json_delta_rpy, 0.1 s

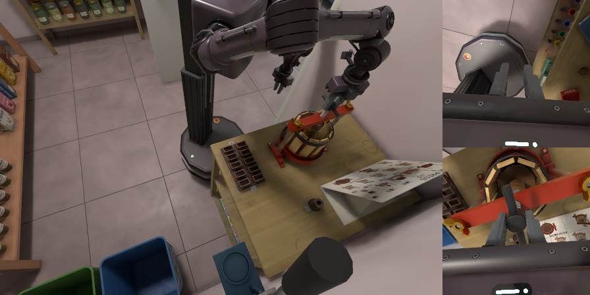R 498 -86 1072, 0 0 -100, 81 58 0, 27. L 280 213 773, 0 0 -100, 86 -50 0, 22. Base. Camera 343 -718 1618, -17 45 -87, 88 47 6

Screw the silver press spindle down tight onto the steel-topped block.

{"right": {"position": {"x": 0.4, "y": -0.7, "z": -0.2}, "rotation": {"roll": 0.1, "pitch": 0.0, "yaw": -2.3}, "grip": 0.00}}
